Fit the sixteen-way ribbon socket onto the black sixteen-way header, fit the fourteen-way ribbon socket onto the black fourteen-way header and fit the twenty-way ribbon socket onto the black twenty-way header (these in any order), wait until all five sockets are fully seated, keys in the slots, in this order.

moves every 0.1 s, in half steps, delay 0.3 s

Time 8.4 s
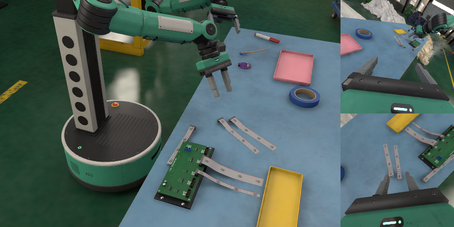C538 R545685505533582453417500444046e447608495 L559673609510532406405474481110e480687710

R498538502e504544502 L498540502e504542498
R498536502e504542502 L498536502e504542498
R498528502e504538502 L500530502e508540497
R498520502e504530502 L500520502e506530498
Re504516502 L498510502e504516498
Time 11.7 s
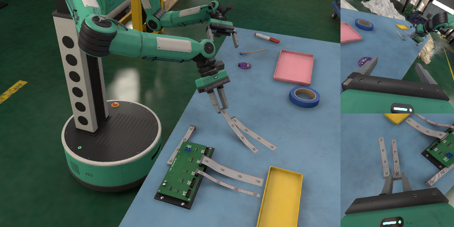C538 R544693500535581454421499438024e440618492 L559688609510532406405474481110e481703709

R473496404498464498500
R471500406498464498500
R473508412498466496500
R476520422498468496500
R481536437498474498500
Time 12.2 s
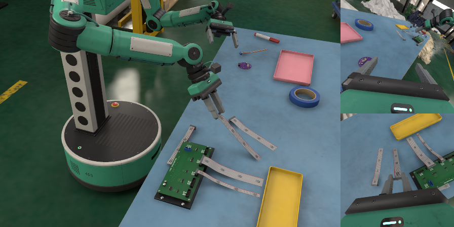C538 R537688475550580468447499415024e421614487 L559688609510532406405474481110e481703709

R487546459498480500500
R491544481500488500500e514510501
R496532494
R498514500
hold
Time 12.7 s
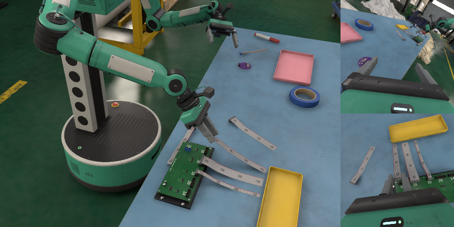C538 R533696460557579478465499406024e417616487 L559688609510532406405474481110e481703709

hold
hold
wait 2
R500496506
hold
R500496504
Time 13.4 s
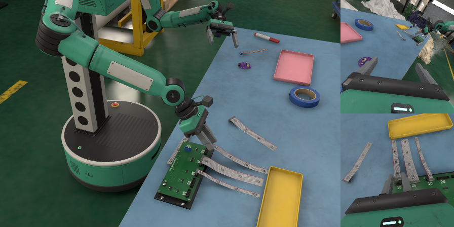C538 R533700459557579479466500406024e418617487 L559688609510532406405474481110e481703709

hold
hold
R492500505498502500500
R484504507
R481506507500502500500
R484506507500502500500
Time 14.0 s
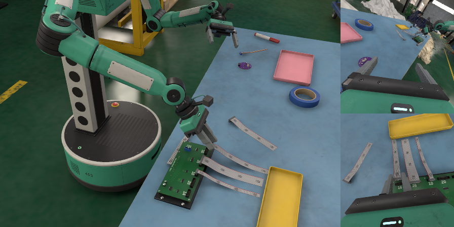C538 R533700460557579478465499406024e418617487 L559688609510532406405474481110e481703709

R490508507
R496508504
hold
hold
hold
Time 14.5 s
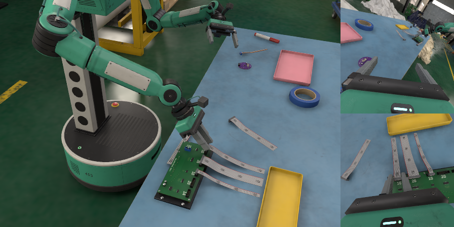C538 R530702461557579478464499407024e416617487 L559688609510532406405474481110e481703709

hold
R498496502
hold
R496496502
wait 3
R500498502
R502500502
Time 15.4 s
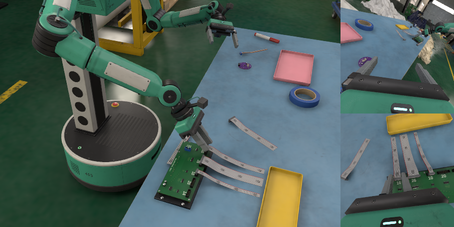C538 R529702461557579478464499407024e415617487 L559688609510532406405474481110e481703709

R500502502
R500506504
R498508504
R498510504
R500514502
R500516502
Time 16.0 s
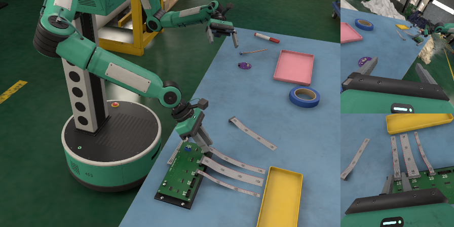C538 R530704461557579477464499407024e416618487 L559688609510532406405474481110e481703709

R500498502
hold
hold
hold
hold
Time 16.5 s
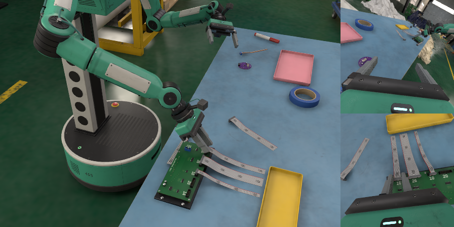C538 R530704461557579478464499407024e416618487 L559688609510532406405474481110e481703709

hold
R498496502500500500515
R498496504500500500506
hold
hold
R498496502
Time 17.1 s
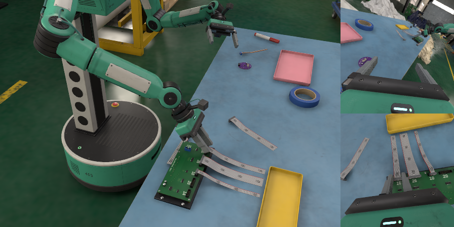C538 R530704461557579478464499407039e416618487 L559688609510532406405474481110e481703709

R498492502
R498488502
R498484502
R498486504
R500490504
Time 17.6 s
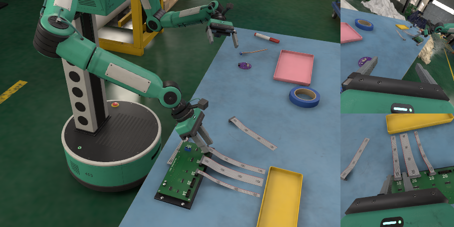C538 R530703461557579478464499407030e416618487 L559688609510532406405474481110e481703709

hold
R500496502500500500483
hold
R498496502
hold
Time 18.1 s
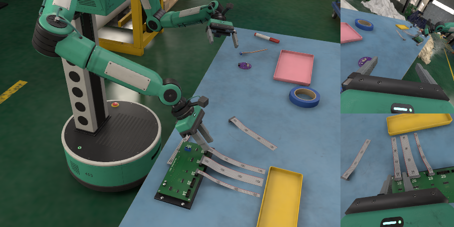C538 R530702461557579478464499407020e415617487 L559688609510532406405474481110e481703709

hold
R498502502
R498506502
R498508502
R500508504
R498514504
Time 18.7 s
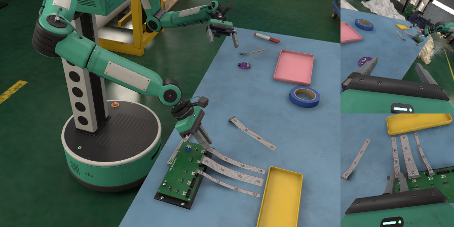C538 R530702461557579478464499407013e416618487 L559688609510532406405474481110e481703709

R498518504
R498522502
R500526502500500502500
R498530502
R498534502
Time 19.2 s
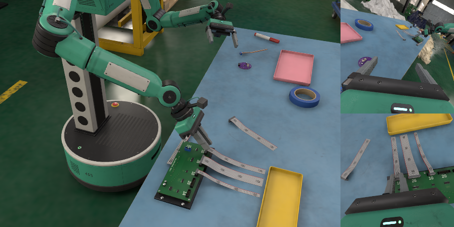C538 R530703461558578477464499407013e416618487 L559688609510532406405474481110e481703709

R496534504
R498500502500500502500
hold
hold
hold
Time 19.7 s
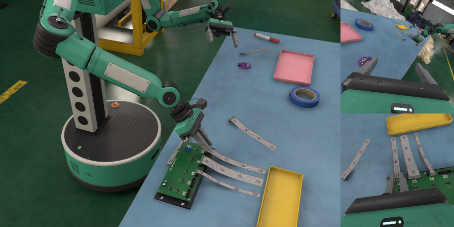C538 R530703461558578477464499407013e416619487 L559688609510532406405474481110e481703709

R498502504500500502500
hold
R496490506
R499468510500502502500
R508444521500506502500
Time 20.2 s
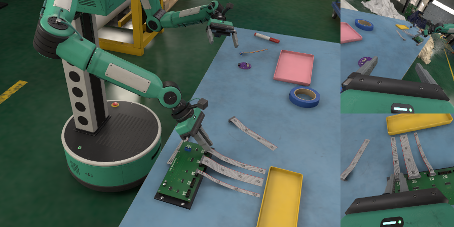C538 R530703461558579477464499407013e416619487 L559688609510532406405474481110e481703709

R521434545502514502500 L498498504
R537444567502520502500
R548472585502526502500e557498506
R553492590500528502511e575504510
R553500592500528502500e585510516
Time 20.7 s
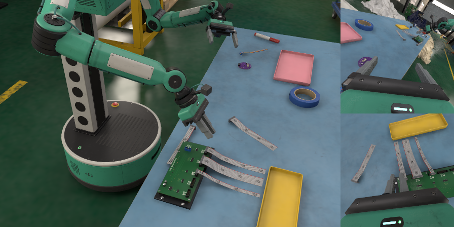C538 R534692469554580473456500410013e417616487 L559688609510532406405474481110e481703710

R551504592502530502528e590516521
R551508592502530500500e592522527
R547518589502526500506e595522533
R540536575502522502500
R530542558500516502500
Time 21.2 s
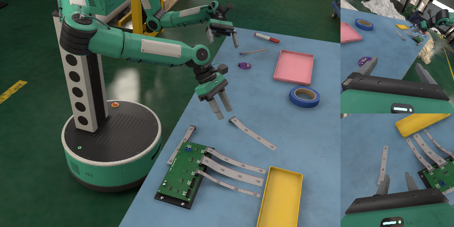C538 R549693495543581460432500427050e438619491 L559688609510532406405474481110e481703709

R519540539500510500500
R509524519500506500500
R501510508
hold
hold
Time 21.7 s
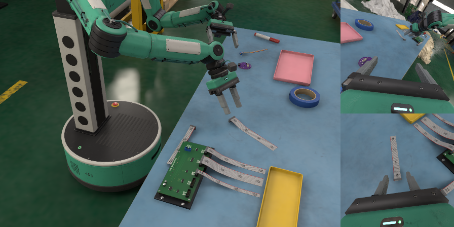C538 R555702506537582456424500435050e453625498 L559688609510532406405474481110e481703709

R500498502
R500504500500500498497
R502518500498502498500
R502528500498502498500
R502526502498502498500
R498522500498502498496
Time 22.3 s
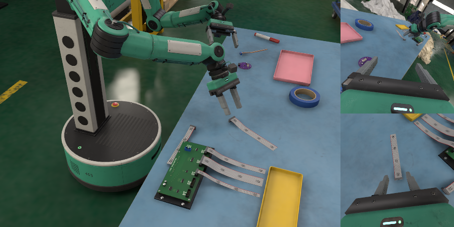C538 R556703506538582456424500435047e454626499 L559688609510532406405474481110e481703709

R498514500
R498508502
hold
hold
R498498502500500500460
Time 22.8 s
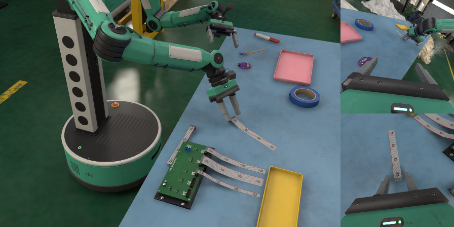C538 R556710506538581454423500436043e455629500 L559688609510532406405474481110e481703709

R498498502500500500460
R498498502500500500490
R500498502500500500490
R500498502500500500490
hold
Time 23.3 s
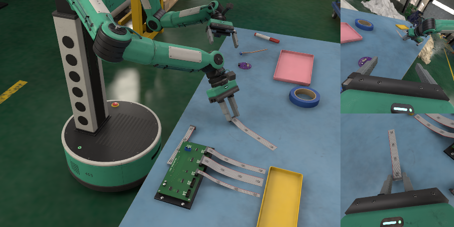C538 R556710506538581455423500436029e455630500 L559688609510532406405474481110e481703709

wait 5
R498498500
hold
hold
hold
R498474502
R496446500
R496416494500496500500e485456483
R493398488500494500500e478448480
R491388487500494500500e474448480
R491390485500494500500e477454484
